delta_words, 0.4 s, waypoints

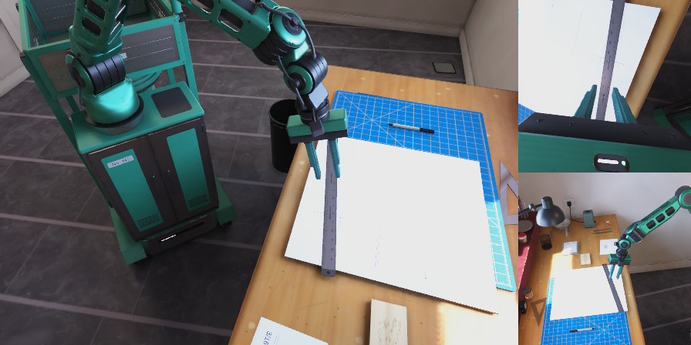R 157 629 562, 27 96 -13, -95 28 15, 37. Camera 714, -2 74 67, 100 2 0

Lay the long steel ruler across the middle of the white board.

R right 18 down 57 near 2 tipaway 7 tipleft 16
